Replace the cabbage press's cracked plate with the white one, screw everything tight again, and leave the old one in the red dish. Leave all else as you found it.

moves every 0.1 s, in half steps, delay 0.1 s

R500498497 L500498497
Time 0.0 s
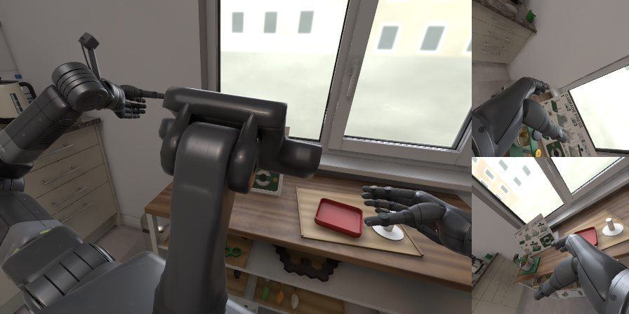C525 R568565336413527542545508589096t515488623i521606624m504606625r487607622l472604602e611624268 L439533410566521572574470440096t515512623i521394624m504394625r487393622l472396602e372568343

B500504501
B501513503
B502525507
B502538511
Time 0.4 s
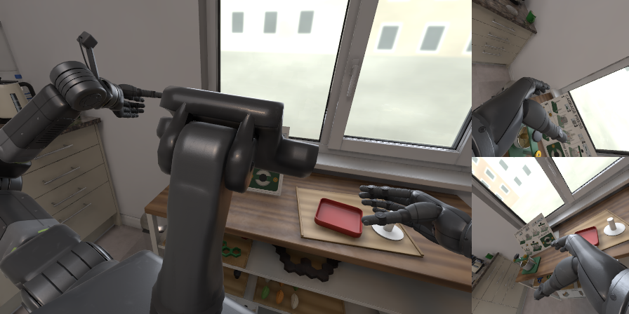C525 R566565337413527541545508589096t515488623i521606624m504606625r487607622l472604602e609624269 L437532411566522572575471441096t515512623i521394624m504394625r487393622l472396602e370568344

B502549514
B503557515
B503563516
B503566517
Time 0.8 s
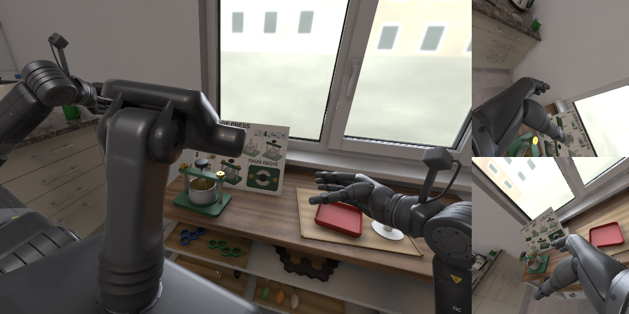C525 R545565351411527538541508591096t515488623i521606624m504606625r487607622l472604602e593624283 L412533420563521575577470444096t515512623i521394624m504394625r487393622l472396602e351569349

B503565518
B503561517
B502555515
B502546512
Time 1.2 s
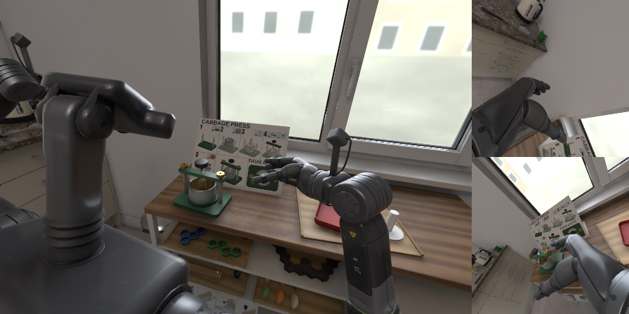C525 R517565368410527533537508593096t515488623i521606624m504606625r487607622l472604602e568624302 L381533430559522578580470448096t515512623i521394624m504394625r487393622l472396602e324568356

B502536510
B502522506
B501510503
hold
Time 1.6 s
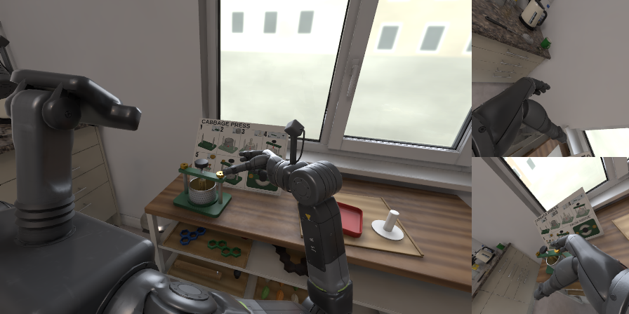C525 R503565375409527531534508594096t515488623i521606624m504606625r487607622l472604602e554624312 L365533434557521579581470449096t515512623i521394624m504394625r487393622l472396602e308568359

hold
hold
hold
hold
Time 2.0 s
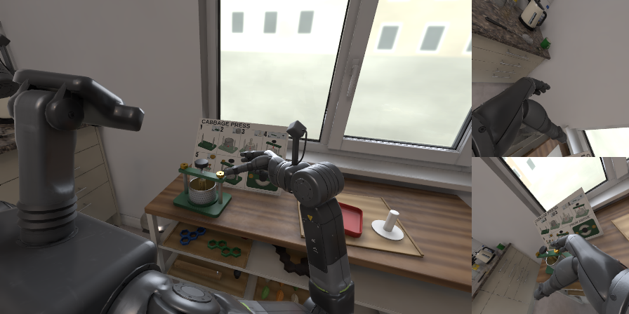C525 R504565375409527531534508594096t515488623i521606624m504606625r487607622l472604602e553624313 L366533434557522579581470450096t515512623i521394624m504394625r487393622l472396602e307568359

hold
hold
hold
Lr500502500
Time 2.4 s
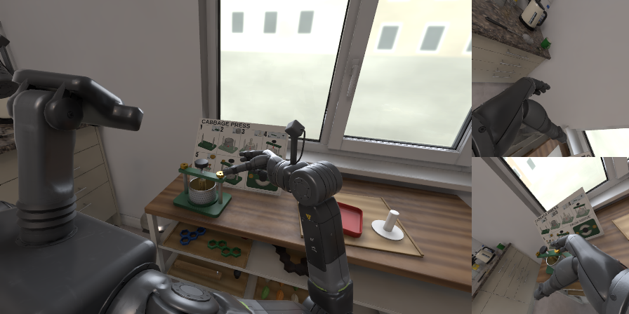C525 R503565375409527531534508594096t515488623i521606624m504606625r487607622l472604602e553624313 L366533434557522579581470450096t515512623i521394624m504394625r487393622l472396602e307568359

Li501500500m501500500r500520501l501508504
Li502500500r501551487l503537506
Li502500500m502500500r502561457l507561486
Lr502540448l506552460
Lr502514464l504525456
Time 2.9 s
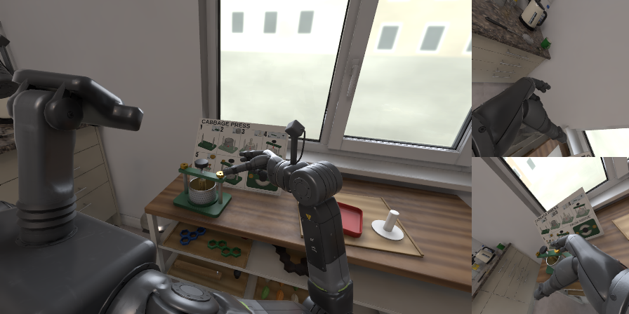C525 R503565375409527531534508594096t515488623i521606624m504606625r487607622l472604602e553624313 L366533434557522579581470450096t515512623i523395624m505394625r488447605l475437607e307568359

Lr501501488l500503472
Lr500500498l500500492
Lr500499496l500499496
Rr500499500 Lr500500498
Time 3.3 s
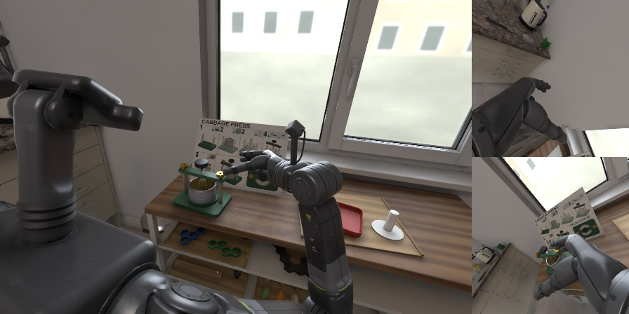C525 R503565375409527531534508594096t515488623i521606624m504606625r487607622l472604602e553624313 L366533434557522579581470450096t515512623i523394624m506394625r490460570l478461562e307568359

Ri501500500m501500500r500480501l501492504 Lr500500498
Ri502500500m502500500r501448487l503463506 Lr500500499
Ri502500500r502438457l507439486
Rr502460448l506448460
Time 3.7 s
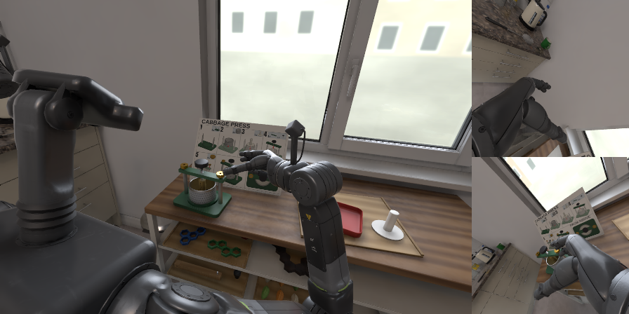C525 R503565375409527531534508594096t515488623i522605624m505606625r488580621l473590608e553624313 L366533434557522579581470450096t515512623i523394624m506394625r490460567l478461560e307568359

Rr502488462l504475456
Rr501499488l500497472
Rr500500498l500500492
Rr500500498l501500498
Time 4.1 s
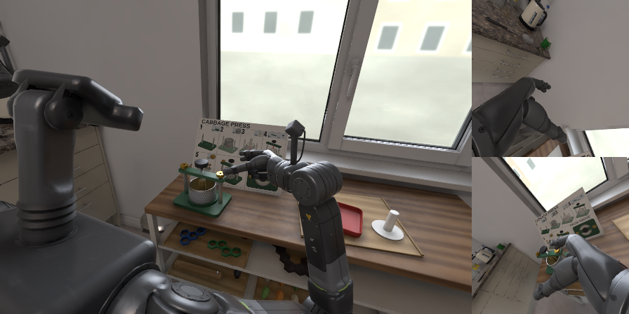C525 R503565375409527531534508594096t515488623i523606624m506606625r490540569l479538564e553624313 L366533434557522579581470450096t515512623i523394624m506394625r490460566l478461560e307568359

R499498496r500500498l501500498
R496496496500498503500r500500498l500500498
R492496491498494504500r500500498l500500499e503498494
R486494488497492508500l500501499e506496492
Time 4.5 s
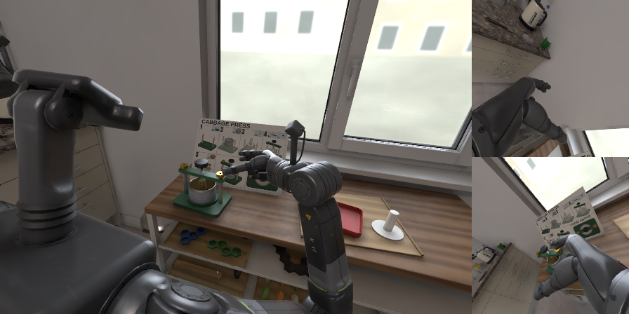C525 R503565375408526530533509594096t515488623i523606624m506606625r490540567l479538560e553624313 L366533434557522579581470450096t515512623i523394624m506394625r490460566l478461560e307568359

R481492482495490510500e508494488
R475490479492486512500e508494488
R473488476491482517500e509492486
R471488472488480519500e511492482
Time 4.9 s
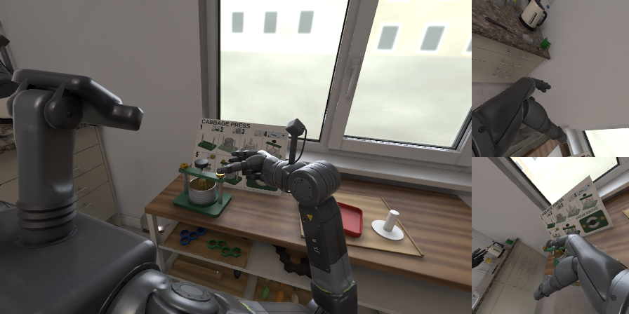C525 R498563371404520521525515596096t515488623i523606624m506606625r490540566l479539559e554623311 L366533434557521579581470450096t515512623i523394624m506394625r490460566l478461560e307568359

R470484468486480523500e512490481
R469480463483478526500e512488478
R468478459479476530500e514486477
R471472456476474533500e514484474
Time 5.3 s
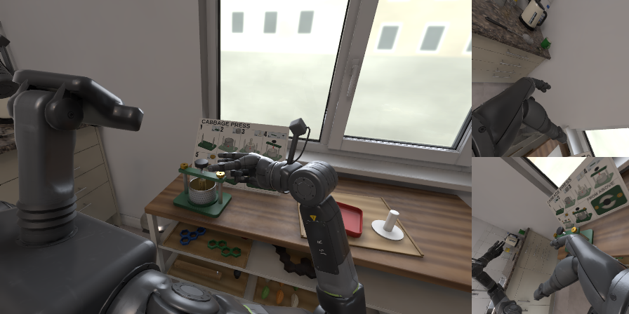C525 R492559364400505506507528596096t515488623i523606624m506606625r490540566l479539559e557621307 L366533434557522579581470450096t515512623i523394624m506394625r490460566l478461560e307568359

R472468455472472537500e512482472
R475462455467472538500e514480471
R482458457463472542500e514478468
R488454460457474545500e516478467
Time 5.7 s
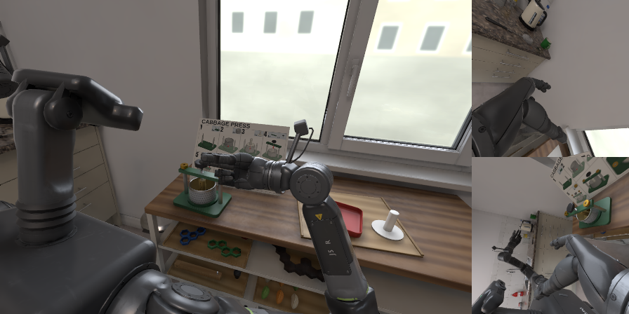C525 R486552355403479489480546586096t515488623i523606624m506606625r490540566l479539559e560617301 L366533434557521579581470450096t515512623i523394624m506394625r490460566l478461560e307568359

R496450466450474549500e514478465
R503444473447474552500e513474464
R512442484441476554500e512472462
R520444495438478554500e510472464
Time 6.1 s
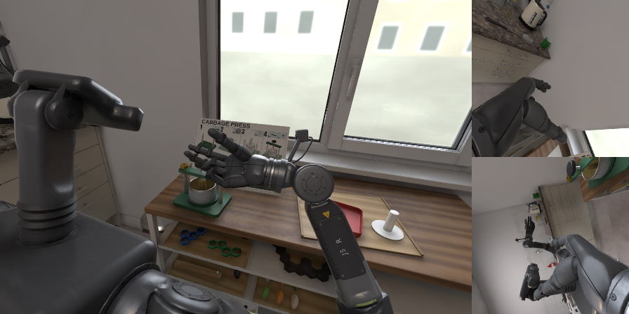C525 R486540349420442487447560560096t515488623i523606624m506606625r490540566l479539559e563612294 L366533434557521579581470450096t515512623i523394624m506394625r490460566l478461560e307568359

R529444508434478558500e509472465
R540438523428480566500e507472469
R553434543425484575500e506476480
R562436562424488580500e506484497
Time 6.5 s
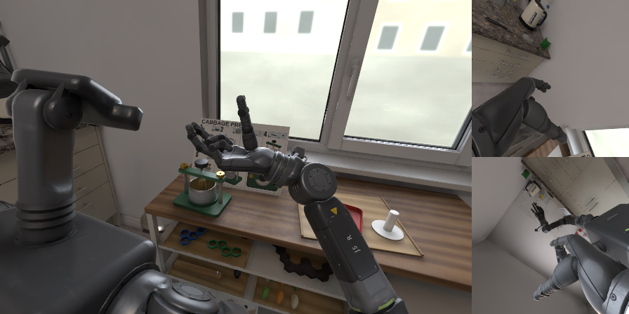C525 R494527353452413515416550521096t515488623i523606624m506606625r490540566l479539559e565606286 L366533434557522579581470450096t515512623i523394624m506394625r490460566l478461560e307568359

R568444574429490582500e502490514
R565458579432492579500
R560476583430490578500
R549496588429484576500
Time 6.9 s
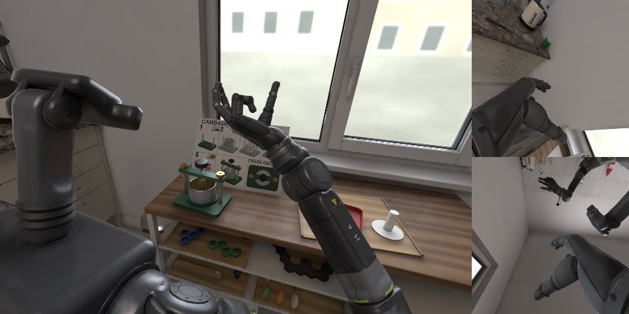C525 R509517370498418558400502501096t515488623i523606624m506606625r490540566l479539559e566602288 L366533434557521579581470450096t515512623i523394624m506394625r490460566l478461560e307568359

R537510596423478579500
R517524601419472580500
R496536599417472579500e495468575
R475546588416474574500e494458571
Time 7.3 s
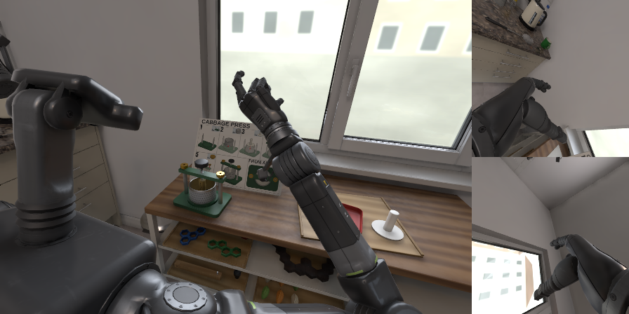C525 R516522392519468593414448499096t515488623i523606624m506606625r490540566l479539559e566600299 L366533434557522579581470450096t515512623i523394624m506394625r490460566l478461560e307568359

R460552575415478570500e493448566
R449556557417484563500e489442562
R443560541420490555500e486438556
R439560526423498549500e484434550
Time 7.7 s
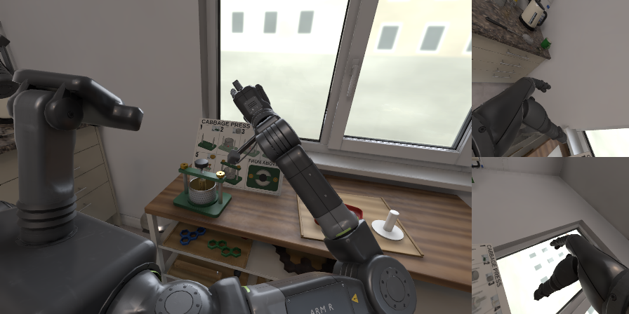C525 R508537407505533594445422530096t515488623i523606624m506606625r490540566l479539559e564590313 L366533434557522579581470450096t515512623i523394624m506394625r490460566l478461560e307568359

R444558510425504542500e481432544
R451554496428512534500e481428536
R460550486432518527500e479432533
R468544477437522520500e478432526
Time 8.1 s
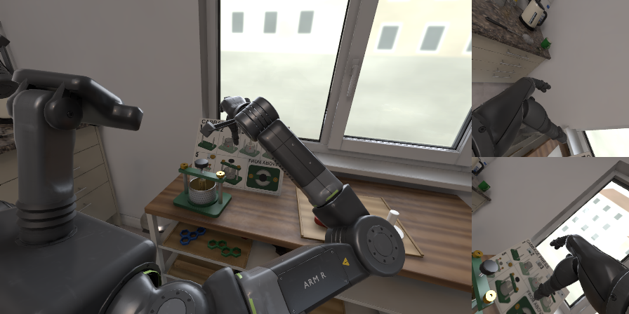C525 R496551408494576565469437571096t515488623i523606624m506606625r490540566l479539559e561577321 L366533434557522579581470450096t515512623i523394624m506394625r490460566l478461560e307568359

R476536471444526516500e475436523
R484530465450528511500e477440516
R492526464454530507500e477444513
R497520464460530504500e477446508 Le499500499
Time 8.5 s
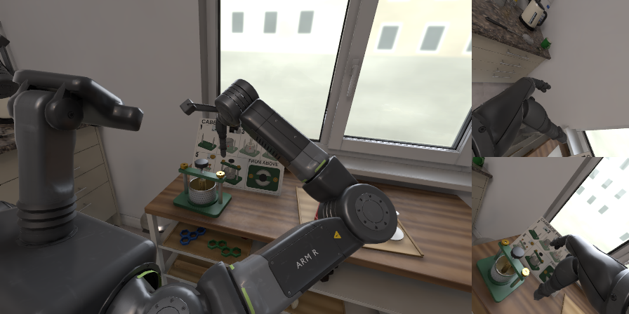C525 R492560402493594532489467594096t515488623i523606624m506606625r490540566l479539559e556564326 L366533434557521579581470450096t515512623i523394624m506394625r490460566l478461560e307568359

R499514463466530501500e479450503
R501508466472528499500e477454505
R504506469476524498500e481464503
R505502473480520496500e486470499
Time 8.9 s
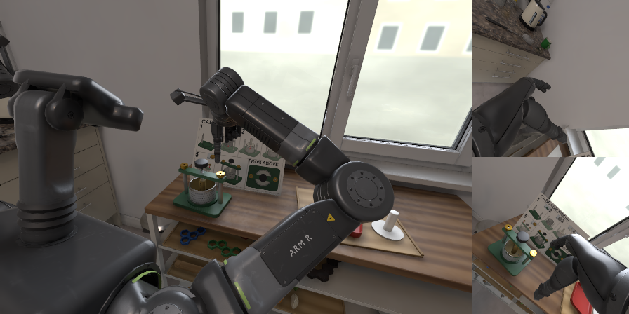C525 R492563394497599511510490599096t515488623i523606624m506606625r490540566l479539559e552554327 L366533434557521579581470450096t515512623i523394624m506394625r490460566l478461560e307568359

R505502476486518497500e486476502
R502500482489514497500e490482501
R502498487493510498500
R503498492
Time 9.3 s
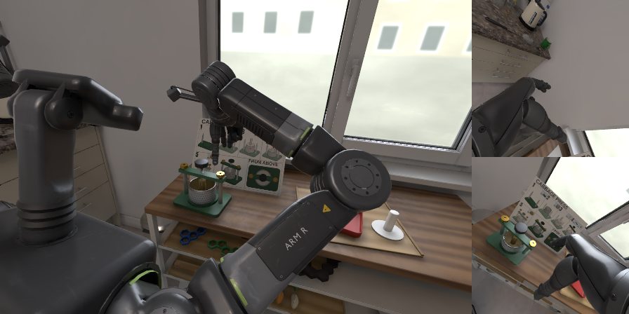C525 R493564390500600501521499598096t515488623i523606624m506606625r490540566l479539559e549549327 L366533434557521579581470450096t515512623i523394624m506394625r490460566l478461560e307568359

hold
hold
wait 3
R502496496
hold
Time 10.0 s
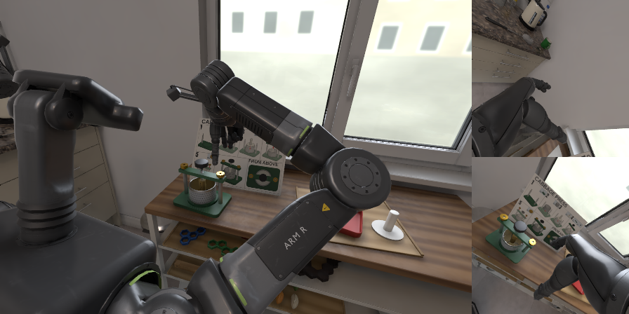C525 R493564389500600500523500597096t515488623i523606624m506606625r490540566l479539559e549548327 L366533434557522579581470450096t515512623i523394624m506394625r490460566l478461560e307568359

hold
R502498496
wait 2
R501500499500502500500t500505501i500492501m500495500 L507504496506506503500t500495501i500508501m500505500
R503502503500504500500t500510501i500486501m500489500 L516512496511514509500t500490501i500514501m500511500
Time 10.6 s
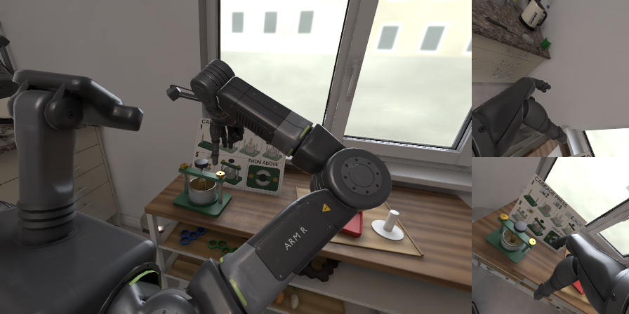C525 R493563389500600500523500597096t515488623i523605624m506606625r490540566l479539559e549548327 L366533434557521579581470449096t515512623i523395624m506394625r490460566l478461560e307568359

R501502507500506500500t500511501i500486500m500488500 L524520497518522513500t500489501i501514500m500512500
R501502507500508500500t500513500i501489500m500488500 L527522497521526516500t500487500i501511500m500512500
R501504507500510500500t500512500i501495500m500488500 L528524496522528518500t500488500i500505500m500512500
R500504508500510500500t500505500i500494500m500495500 L530524494523528517500t500495500i500506500m500505500
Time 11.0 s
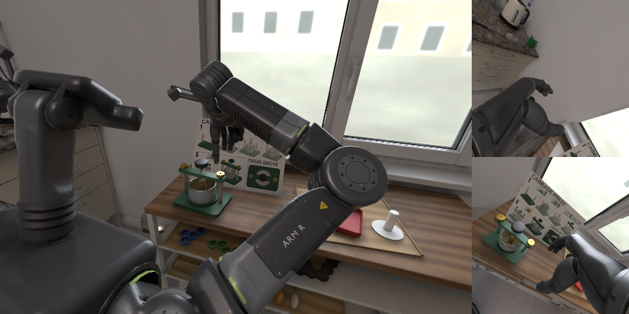C525 R493564391500600500527500596071t515503624i524588625m506591625r490540566l479539559e548548328 L371537434567519572574485434071t515497624i524412625m506409625r490460566l478461560e307578361

R501504510500510500500t500505500i500496500m500495500 L530524494523528517500t500495500i500504500m500505500
R502506511500512500500t500506500 L531524496523528517500t500494500i500503500r500500499
R502506511500512500500t501520499i499492500m500491499r500501498l500500498 L531524496522528518500t501480499i499508500m500509499r500500497l501500498
R501506513500512500500t500502500i500499500m500498500r500501500l500499500 L531524496522528518500t500498500i500501500m500502500r500500499l501500500
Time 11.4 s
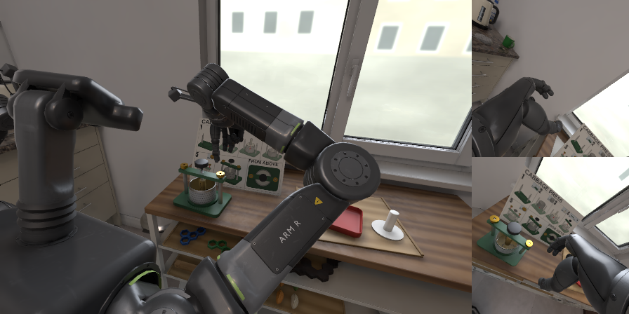C525 R493566393500600499535500594057t515511624i524583625m506584625r490540566l479539559e546547330 L377543433578517560560505420057t515489624i524417625m506416625r490460566l478461560e308594362

R501506513501514499500t500495500i500502500r500500501l500500501e490490507 L531524496523528517500t500505500i500498500m500499500r500500501
R501506513501514499500t499491500m501503500e489484502 L530524497523528517500t499509500l500500501
R502504511501514501500e489482500 L531522496523530517500
R502506511501514501500m500501500e489486502 L531522496522530518500
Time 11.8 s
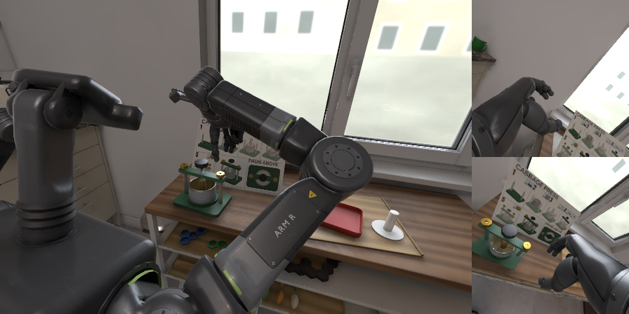C525 R493567397500600500543500590057t515511624i524583625m506583625r490540566l479539560e544545331 L384548432587519546542525412057t515489624i524417625m506417625r490460566l479461559e311606362

R502506511500514500500e487490507 L530522497522528518500e505524490
R500506511500512500500 L530522497522528518500
R500506511500512500500 L531520498523528517500
R501506510501514499500 L531518498523528517500
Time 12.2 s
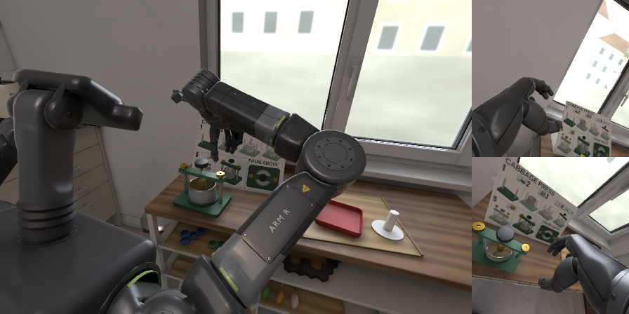C525 R493569399500600500552500586058t515511624i524583625m506583625r490540566l479539560e542543332 L390553431592524531519542411057t515490624i524417625m506417625r490460566l479461560e312612361

R501506510500514500500e487492509 L533518497523528517500
R501506510500514500500e484484504 L533516497522528518500
R501504510500514500500e484484504 L533516497522528518500
R501506510500514500500e484488506 L531518498525528518500
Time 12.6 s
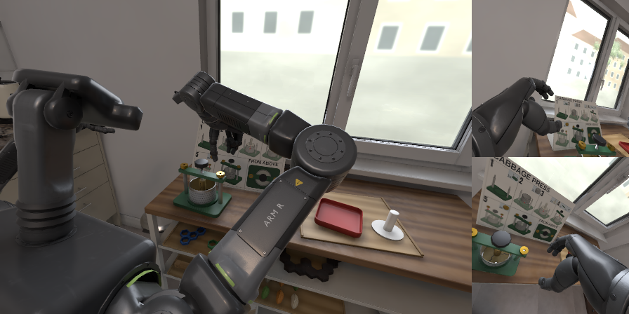C525 R493571402500600500560500580058t515511624i524583625m506584625r490540566l479539560e539541334 L397558431593532517496556418057t515490624i524417625m506417625r490460566l479461560e312612361

R501506510500512500500e484488506 L531516498525528518500
R501506510501514499500e487498512 L534516499522528518500
R501506510503514500500e487500515 L536512497520528519500
R500506508501514501500e485498514 L538514497520526522500
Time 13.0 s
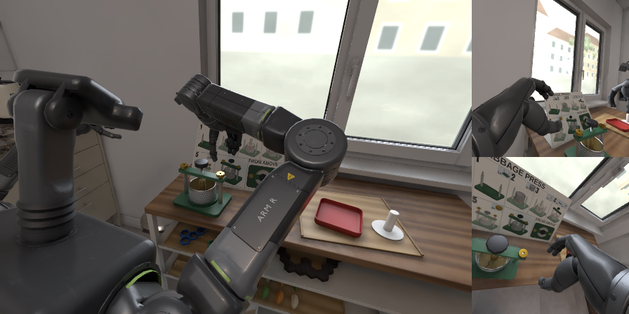C525 R493572405500600500567500574058t515511624i524583625m506584625r490540566l479539560e536539335 L403562431591542504473567431057t515490624i524417625m506417625r490460566l479461560e314610367

R500506508500512500500 L540514499517524528500
R500506508500512500500e481490509 L543514499514522530500
R500506508500512500500 L543510499513520532500
R501504507500514500500e480486505 L544510498513520532500
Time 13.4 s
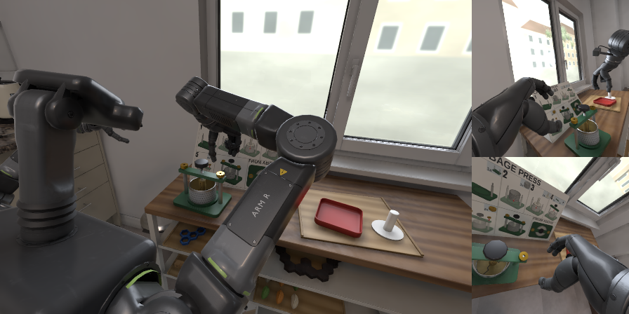C525 R493574407500600500574500567058t515511624i524583625m506584625r490540566l479539560e533538337 L411566431581558495449566445057t515490624i524417625m506417625r490460566l479461560e319606376

R500506508500512500500 L544510498513520532500
R500506511500510500500 L545510499513520532500
R499512514500506500500 L545506499514520530500
R498516518 L545506499516520532500
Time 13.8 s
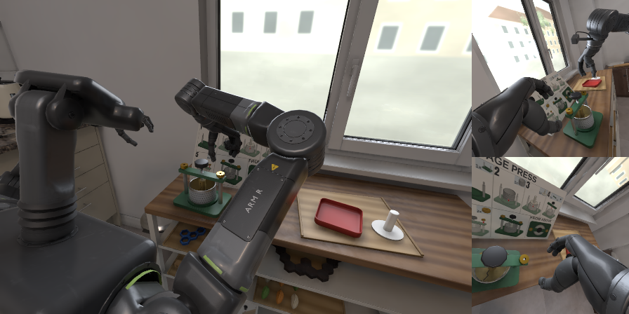C525 R492576410500600499579500561058t515511624i524583625m506584625r490540566l479539560e530537339 L419569431564576490428556459058t515490624i524417625m506417625r490460566l479461560e329602389

R496518520 L544504500513520532500
R495516518 L544504500513520532500
R496516517 L545504499513520532500
R497514514 L545504499513520532500
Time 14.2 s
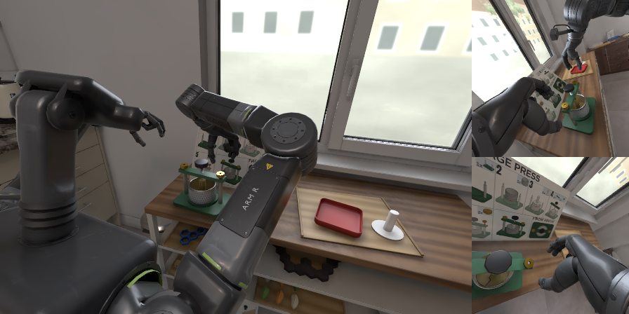C525 R491580414500600499579500561058t515511624i524583625m506584625r490540566l479539560e528538342 L428572432544589489412541476058t515490624i524417625m506417625r490460566l479461560e342596399

R497512511 L544504500513520532500
R495512510 L541506500514522530500
R495512510 L538506497514522530500
R497512508 L536506497514520533500
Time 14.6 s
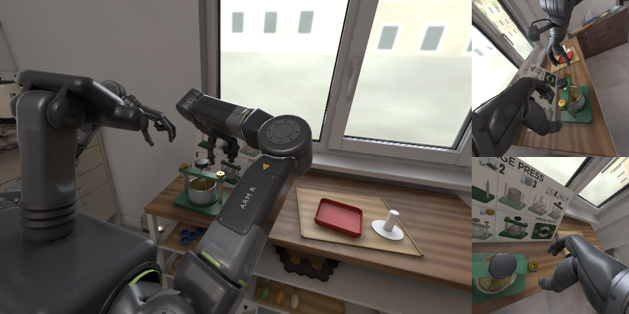C525 R490583417500600499579500561058t515511624i524583625m506584625r490540566l479539560e526540345 L435574432522597493403522493058t515490624i524417625m506417625r490460566l479461560e355588406

R497508506 L533508497513520532500
R496508504 L537514499512518527500
R496506504 L548526502508510517500
R497506503 L555538504
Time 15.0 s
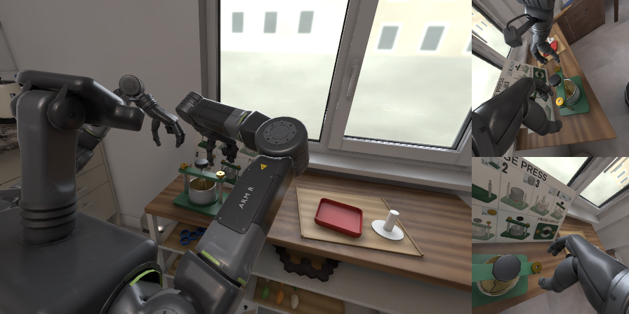C525 R490585419500600500579500561058t515511624i524583625m506584625r490540566l479539560e525541346 L442577433501600499400501507058t515490624i524417625m506417625r490460566l479461560e367581409

R499504501 L551542505
R499502501 L539536504
R499502501 L525524501
L516516499
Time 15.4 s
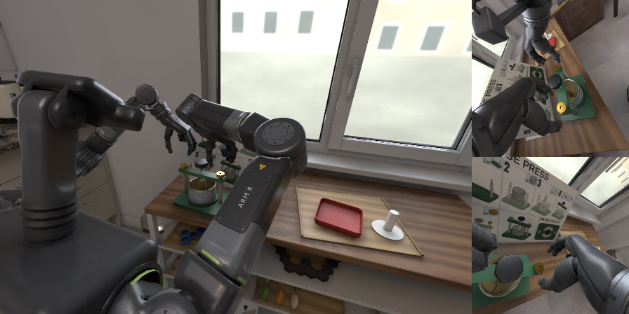C525 R489586420500600500579500561058t515511624i524583625m506584625r490540566l479539560e525542347 L451585434499600500400499508058t515490624i524417625m506417625r490460566l479461560e374583410

R499500499 L510508499
hold
hold
L500498497
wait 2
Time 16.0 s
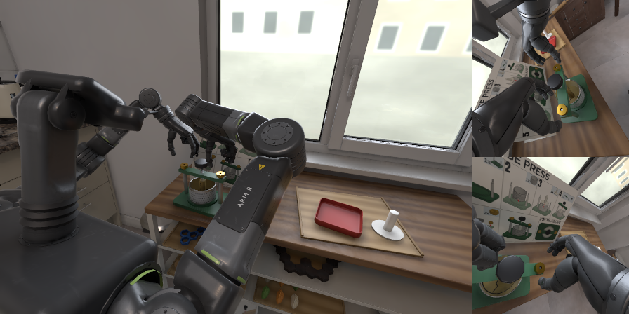C525 R489587420500600500579500561058t515511624i524583625m506584625r490540566l479539560e524542348 L453587435500600500400500507058t515490624i524417625m506417625r490460566l479461560e375585411

hold
hold
hold
L499496496
L500494494
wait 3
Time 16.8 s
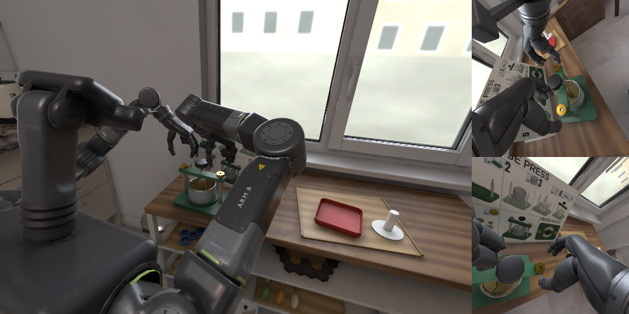C525 R489587420500600500579500561058t515511624i524583625m506584625r490540566l479539560e524542348 L453586434500600500400500507058t515490624i524417625m506417625r490460566l479461560e375584411

R500510497500502500500t500503500i500497500m500497500e499500501 L500510497500504500500t500496500i500503500m500503500
R502524496500506500500t500509500i500492500m500492500 L503524497500506500500t500490500i500508500m500508500
R503536494500508500500t500512500i500488500m500488500 L503538497500506500500t500487500i500512500m500512500
R503542494500506500500t500511500i500488500m500488500 L503542497500506500500t500489500i500512500m500512500
R502536496500504500500t500510500i500488500m500488500 L502538496500506500500t500490500i500512500m500512500
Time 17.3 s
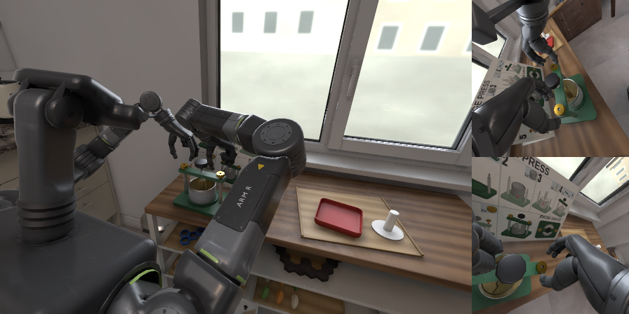C525 R489591420500600500581500558042t515518624i524575625m506576625r490540566l479539560e524543348 L453591434500600500401500511041t515481624i524425625m506425625r490460566l479461560e375587410

R502530496t500509500i500495500m500495500 L502530496t500497499i500503499m500502499
R499518496t500503500i500495500m500495500 L500518497t502477493i499512497m500511496r500500498l500500498
R500510497t500499500i500498500m500499500 L500508497t500499500i500501500m500501500r499500500l500501500
R501502499500498500500t502518494i498488496m500490496r500500498l500500498 L501504499500498500500t502481494i499510497m500510497r500500499l500500499
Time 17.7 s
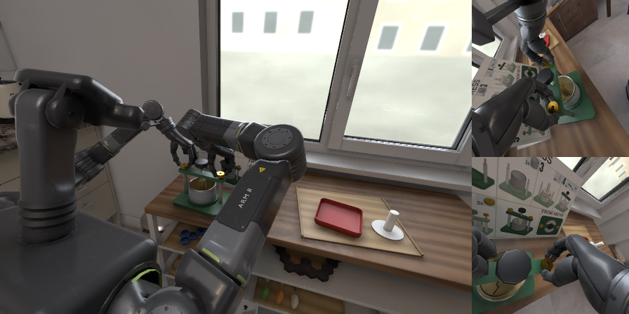C525 R489598419500600500582500557024t515527625i524566626m506566625r490540566l479539560e525546350 L453597434500600500401500513023t515472623i524435625m506434624r490460566l479461559e373591410

R500500497500496500500t504535485i497480493m499483492r500500497 L501504499500496500500t505461481i497520492m499519491r500500497l500499498
R500498497501494501500t505539481i497478491m499482491r500500497l501500497 L501502499500494500500t508448468i496527488m499526486l501499497
R500498497501488501500t505536483i497480492m500484492r500500497 L501502499500486500500t507451470i496525489m499524487r500500497
R501498499500454500500t505534485i497479492m500484493r500500497l501501498e534504477 L501502499501454501500t507453472m500524488r500500497l501499498
